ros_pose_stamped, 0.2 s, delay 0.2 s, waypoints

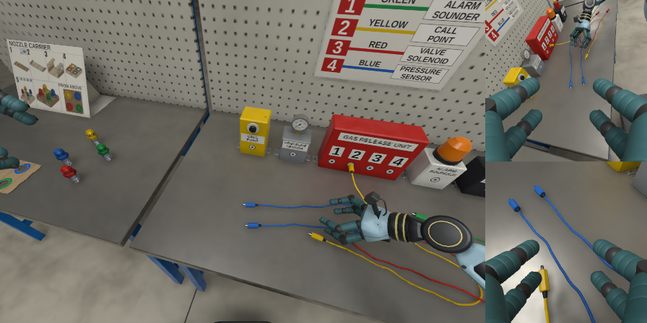R 392 -242 945, 48 65 -59, 80 -60 -1, 51, tips 19 -33 131, 19 34 131, -19 34 131, -19 -34 131. L 340 307 1280, 18 -87 -46, -93 0 -36, 51, tips 19 33 131, 19 -33 131, -19 -33 131, -19 33 131. Base. Head 0 48. Camera 131 0 1457, 67 0 -74, 0 -100 0
right_pose: {position: {x: 0.3921, y: -0.2416, z: 0.9454}, orientation: {x: -0.799, y: -0.398, z: -0.401, w: 0.207}}
right_gripper: {position: 0.0508}
right_thumb: {thumb_x: 0.0186, thumb_y: -0.0333, thumb_z: 0.1312}
right_index: {index_x: 0.0186, index_y: 0.0338, index_z: 0.1311}
right_middle: {middle_x: -0.0186, middle_y: 0.0340, middle_z: 0.1309}
right_ring: {ring_x: -0.0186, ring_y: -0.0341, ring_z: 0.1308}
left_pose: {position: {x: 0.3396, y: 0.3069, z: 1.2797}, orientation: {x: 0.537, y: -0.666, z: 0.461, w: 0.235}}
left_gripper: {position: 0.0506}
left_thumb: {thumb_x: 0.0186, thumb_y: 0.0335, thumb_z: 0.1309}
left_index: {index_x: 0.0186, index_y: -0.0333, index_z: 0.1311}
left_middle: {middle_x: -0.0186, middle_y: -0.0333, middle_z: 0.1311}
left_ring: {ring_x: -0.0186, ring_y: 0.0333, ring_z: 0.1311}
base: {forward: 0.0000, left: 0.0000, turn_left: 0.000}
head: {pan: -0.001, tilt: 0.838}

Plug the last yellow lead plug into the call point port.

right_pose: {position: {x: 0.3621, y: -0.2195, z: 0.9394}, orientation: {x: -0.738, y: -0.470, z: -0.411, w: 0.257}}
right_gripper: {position: 0.0507}
right_thumb: {thumb_x: 0.0186, thumb_y: -0.0334, thumb_z: 0.1312}
right_index: {index_x: 0.0186, index_y: 0.0335, index_z: 0.1315}
right_middle: {middle_x: -0.0186, middle_y: 0.0339, middle_z: 0.1310}
left_pose: {position: {x: 0.3393, y: 0.3076, z: 1.2797}, orientation: {x: 0.539, y: -0.664, z: 0.460, w: 0.238}}
left_gripper: {position: 0.0508}
left_thumb: {thumb_x: 0.0186, thumb_y: 0.0337, thumb_z: 0.1310}
left_index: {index_x: 0.0186, index_y: -0.0337, index_z: 0.1311}
left_middle: {middle_x: -0.0186, middle_y: -0.0337, middle_z: 0.1311}
left_ring: {ring_x: -0.0186, ring_y: 0.0337, ring_z: 0.1311}
base: {forward: -0.0004, left: 0.0001, turn_left: -0.001}
